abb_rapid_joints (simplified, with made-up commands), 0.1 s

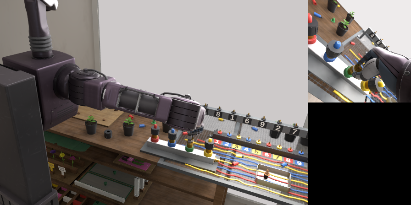R joints 84 82 -111 102 72 -27 16, 456 -372 106, 0 0 -100, 97 24 0, 12, tips 12 21 105, 12 55 106, 5 36 62, -8 34 55, -18 33 50. Torso joints 761. Base. Camera -481 -747 773, 76 46 -45, 54 -84 5
MoveAbsJ [84.1,82.0,-111.3,102.1,71.7,-27.5,16.4], v10, fine, tool0;
g_MoveTo 12.2;
Set_thumb [12.4,21.1,104.7];
Set_index [12.4,55.3,106.0];
Set_middle [5.1,36.4,62.0];
Set_ring [-8.4,33.9,55.4];
Set_little [-18.0,33.1,49.8];
Set_torso [760.5];
Set_base [0.0,0.0,0.0];

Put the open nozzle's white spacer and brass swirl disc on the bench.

g_MoveTo 0.0;
Set_thumb [12.4,23.6,104.5];
Set_index [12.9,50.3,104.9];
Set_middle [5.0,36.4,62.1];
Set_ring [-8.4,34.0,54.8];
Set_little [-17.7,33.2,49.3];
Set_base [-0.1,0.0,0.0];
